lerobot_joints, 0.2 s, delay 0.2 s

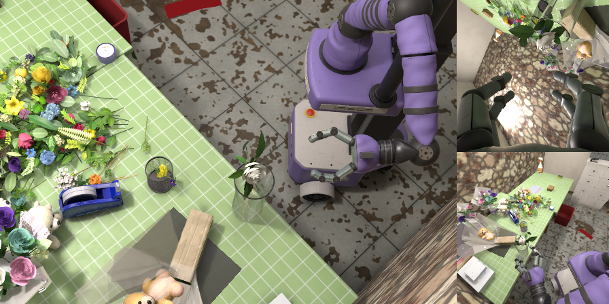R joints -97 30 4 94 -76 91 5, 216 510 371, 97 3 -23, -14 86 -49, 68, tips 19 -42 146, 18 42 146, -18 42 146, -18 -42 146. Torso joints 429. Camera 465 1079 1541, -3 -43 -90, -100 -5 6
{"j1.pos": -97.0, "j2.pos": 29.7, "j3.pos": 4.1, "j4.pos": 94.2, "j5.pos": -75.9, "j6.pos": 91.0, "j7.pos": 5.2, "grip.pos": 54, "thumb_x.pos": 18.6, "thumb_y.pos": -41.9, "thumb_z.pos": 146.0, "index_x.pos": 18.4, "index_y.pos": 42.2, "index_z.pos": 146.5, "middle_x.pos": -18.4, "middle_y.pos": 41.9, "middle_z.pos": 146.4, "ring_x.pos": -18.4, "ring_y.pos": -41.7, "ring_z.pos": 146.3, "t1.pos": 428.7}

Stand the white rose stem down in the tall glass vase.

{"j1.pos": -97.5, "j2.pos": 29.6, "j3.pos": 4.3, "j4.pos": 93.5, "j5.pos": -75.6, "j6.pos": 92.0, "j7.pos": 4.6, "grip.pos": 54, "thumb_x.pos": 18.6, "thumb_y.pos": -42.3, "thumb_z.pos": 146.0, "index_x.pos": 18.4, "index_y.pos": 41.6, "index_z.pos": 146.5, "middle_x.pos": -18.4, "middle_y.pos": 42.1, "middle_z.pos": 146.2, "ring_x.pos": -18.4, "ring_y.pos": -41.7, "ring_z.pos": 146.3, "t1.pos": 428.7}
